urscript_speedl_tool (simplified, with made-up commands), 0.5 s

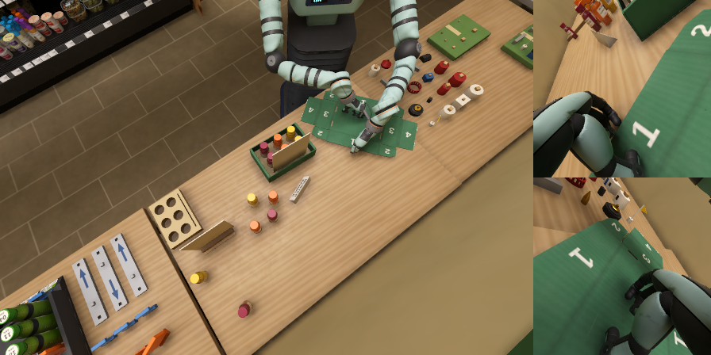R 330 955 614, 0 100 -1, 89 0 -45, 28, tips 12 11 90, 13 67 91, 5 37 62. L 325 951 454, 4 100 7, 58 -8 81, 24, tips 13 -11 91, 15 -58 88, 5 -36 63. Base. Camera 956, -6 95 32, 100 6 0

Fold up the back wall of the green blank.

right: speedl(in_tool([0.000, 0.000, 0.000, 0.00, 0.00, 0.00]), a=5)
right: rq_move(160)
right: set_thumb([0.000, 0.000, 0.000])
right: set_index([0.000, 0.000, 0.000])
right: set_middle([0.000, 0.000, 0.000])
left: speedl(in_tool([0.008, 0.030, -0.004, 0.00, 0.00, 0.00]), a=5)
left: rq_move(207)
left: set_thumb([0.000, 0.000, 0.000])
left: set_index([-0.003, -0.012, 0.006])
left: set_middle([0.000, 0.000, 0.000])
set_base([0.000, 0.000, 0.000])
